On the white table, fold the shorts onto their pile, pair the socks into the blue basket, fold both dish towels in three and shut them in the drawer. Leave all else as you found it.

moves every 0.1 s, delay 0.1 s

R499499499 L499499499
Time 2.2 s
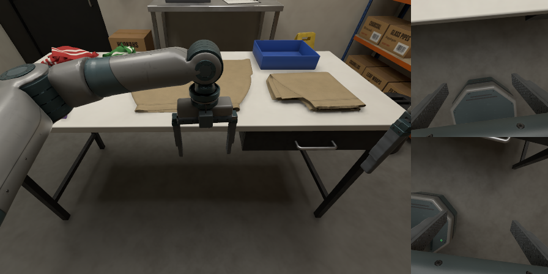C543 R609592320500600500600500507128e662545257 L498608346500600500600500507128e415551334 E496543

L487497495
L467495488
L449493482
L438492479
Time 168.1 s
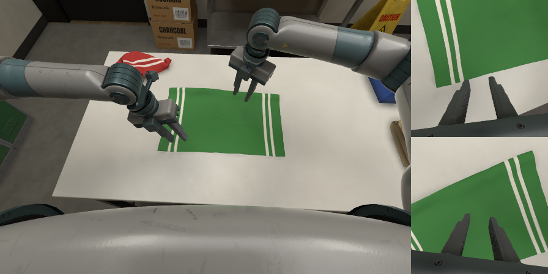C563 R530643366497600505583505444038e611575327 L477645322531595498595469494038e370573317 E500563

R451516534499476499500 L526513500501501514500
R451516534499476499500 L525513500501501514500
R451516534499477498500 L525513500502501514500
R452517534499477498503 L525514500502500514503e561501527
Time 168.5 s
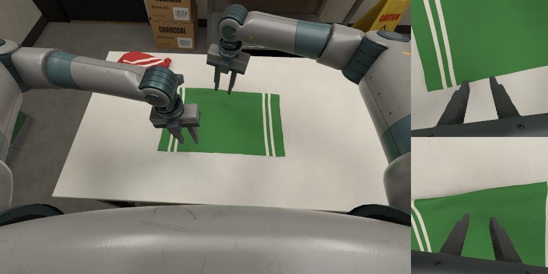C563 R516648376498600502594503465041e592576335 L485649322518598499598482493041e389576329 E500563

R457522530499479498500 L522519500501500513500e556506520
R465528524500483499500 L519524500501500510500e546510513
R477531515500489499500 L512528499500500507500
R488529507501494500500 L506527499
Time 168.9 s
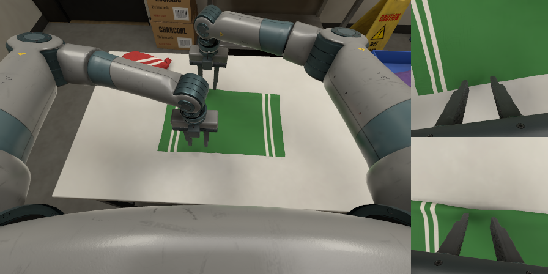C563 R500657387500600499600500490044e572577340 L493657322502600500600498493044e408577336 E500563

R496519502 L502519499
R499510500
hold
R501501499
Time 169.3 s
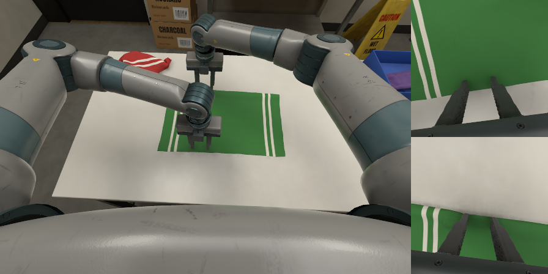C563 R498663389500600499600500494044e566581340 L494663322500600500600500493044e412582336 E500563

hold
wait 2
R501499498 L501500499
R503501495500501500500 L502502499501500500500
R505504493 L503504499
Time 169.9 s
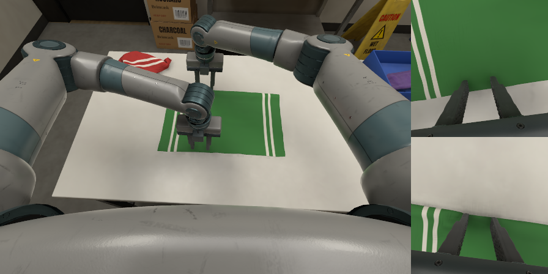C563 R498663389500600500600500494044e566581339 L494663322500600500600500493044e412582336 E500563

R505506493 L502506499
R503507495 L501507499
R501507498 L501507499
R501507498 L501506499
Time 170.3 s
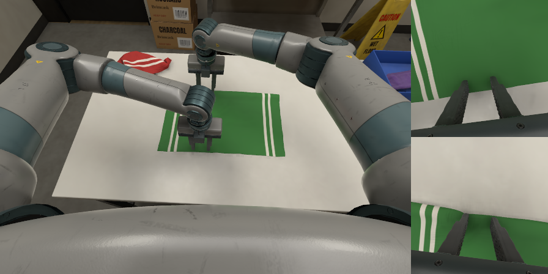C563 R499665387500600500600500493044e568582339 L494665322500600500600500493044e412583336 E500563

R501506498500500500500 L500506500
R501504498 L500505500
L500503500
R501503498
